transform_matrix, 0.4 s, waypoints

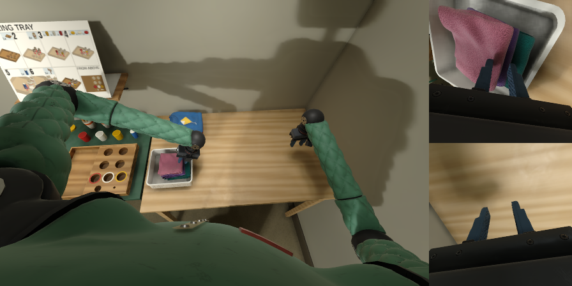R 716 -308 914, 2 -7 -100, -34 94 -7, 39. L 499 283 861, -15 41 -90, 30 -85 -43, 27. Base. Camera 132 17 1678, 53 13 -84, 23 -97 0
right matrix: -0.940 -0.340 0.025 0.716 -0.341 0.938 -0.070 -0.308 0.000 -0.074 -0.997 0.914; gripper: 0.039
left matrix: 0.941 0.303 -0.149 0.499 0.337 -0.849 0.406 0.283 -0.003 -0.433 -0.902 0.861; gripper: 0.027
base: 0.000 0.000 0.000

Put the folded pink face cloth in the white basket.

right matrix: -0.940 -0.340 0.025 0.716 -0.341 0.937 -0.071 -0.307 0.001 -0.075 -0.997 0.914
left matrix: 0.941 0.325 -0.090 0.504 0.338 -0.910 0.240 0.271 -0.004 -0.256 -0.967 0.889; gripper: 0.035
